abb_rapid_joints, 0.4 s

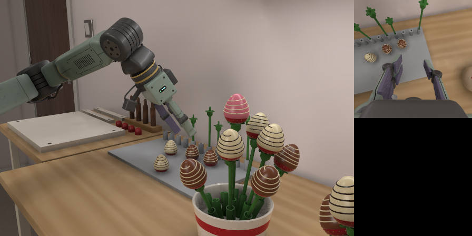R joints -38 98 67 117 104 92 115, 735 -179 144, 55 -14 -82, -22 -98 1, 50. Torso joints 611. Base. Camera 241 -784 358, 60 76 -24, 78 -62 -1
MoveAbsJ [-37.6,98.0,66.9,116.6,104.0,92.5,114.8], vmax, fine, tool0;
g_MoveTo 50.5;
Set_torso [611.1];
Set_base [0.0,0.0,0.0];

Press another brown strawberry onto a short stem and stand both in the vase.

MoveAbsJ [-41.5,94.3,70.4,107.5,105.6,89.1,125.6], vmax, fine, tool0;
Set_base [-0.1,0.0,0.0];
